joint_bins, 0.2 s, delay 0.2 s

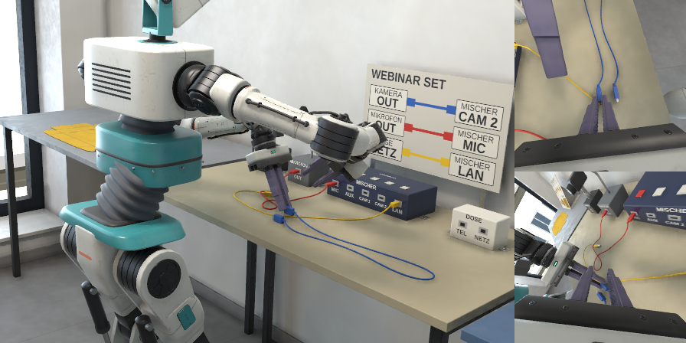R joints 43 74 -57 101 -51 59 -17, 430 -226 123, 10 80 -60, 41 -58 -70, 34. L joints 48 1 -68 91 -127 78 -17, 380 -171 36, 1 -47 -88, -100 3 -3, 10. Torso joints 354. Base. Camera -942 -1387 641, 68 68 -27, 72 -70 4

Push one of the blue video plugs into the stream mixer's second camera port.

128 128 128 128 128 128 128 67 130 137 128 133 133 117 100 0 128 128 128 128
